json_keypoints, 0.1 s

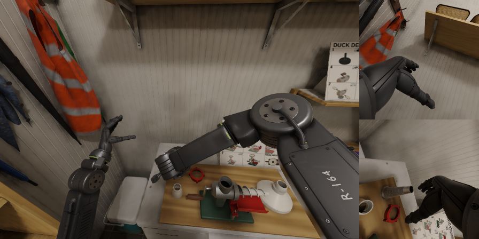R 496 36 223, 25 -38 -89, 92 38 9, 72, tips 12 -3 105, 18 81 106, 4 82 105, -11 82 102, -23 82 89. L 508 245 400, 77 -63 0, -53 -65 -55, 81, tips 13 10 103, 18 -89 104, 3 -90 105, -11 -90 102, -24 -88 86. Base. Camera 142 9 684, 84 6 -54, 7 -100 0
{"right": {"points": [466.8, 81.7, 329.7, 453.8, 18.4, 218.6, 538.8, 53.4, 227.1], "thumb": [12.2, -3.4, 104.7], "index": [17.7, 81.3, 106.0], "middle": [3.7, 81.8, 105.5], "ring": [-10.7, 82.3, 102.3], "little": [-23.5, 82.3, 88.7]}, "left": {"points": [415.4, 321.1, 399.8, 481.7, 212.6, 372.4, 534.8, 277.6, 427.8], "thumb": [12.7, 10.4, 103.3], "index": [17.7, -89.1, 104.2], "middle": [3.3, -89.6, 105.2], "ring": [-10.5, -90.1, 102.1], "little": [-23.6, -87.9, 85.7]}, "base": [0.0, 0.0, 0.000]}

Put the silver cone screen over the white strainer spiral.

{"right": {"points": [467.2, 148.8, 277.2, 476.2, 59.8, 184.8, 554.2, 108.9, 191.3], "middle": [3.7, 82.0, 105.5], "ring": [-10.7, 82.5, 102.3], "little": [-23.3, 82.5, 89.2]}, "left": {"points": [415.6, 320.8, 400.0, 481.7, 212.2, 372.3, 534.9, 277.0, 427.9], "thumb": [12.7, 10.3, 103.3]}}
